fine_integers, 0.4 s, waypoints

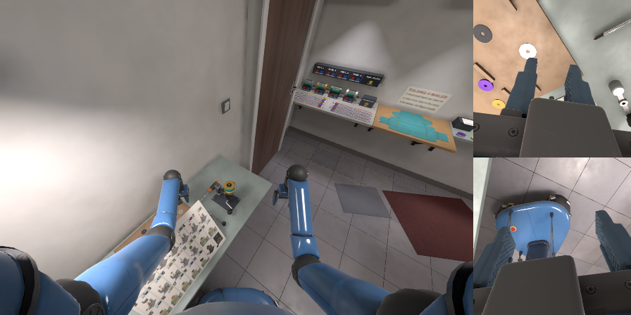R 508 -224 233, 0 0 -100, 0 -100 0, 94. L 577 321 100, 0 -1 -100, 20 -98 1, 34. Base. Camera 111 2 962, 69 1 -72, 2 -100 0
50754,-22409,23332,-31413,0,8,9400,57691,32068,10001,31165,3139,-91,3431,0,0,0

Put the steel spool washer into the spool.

50765,-22443,23322,-31416,0,5,9400,54995,35103,5006,31160,3929,-14,3431,-1,-3,-2
